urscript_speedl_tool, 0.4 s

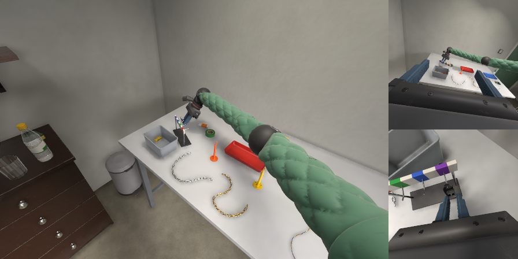R -58 624 868, -55 82 -17, -31 -1 95, 17. L -507 249 340, 71 7 70, 70 -6 -71, 110. Camera 690, 0 62 79, 100 0 0

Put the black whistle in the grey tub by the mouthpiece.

speedl(in_tool([-0.012, 0.002, -0.018, -0.02, -0.06, -0.01]), a=5) # right
rq_move(255) # right
speedl(in_tool([0.000, 0.001, 0.001, 0.00, 0.00, 0.00]), a=5) # left
rq_move(0) # left
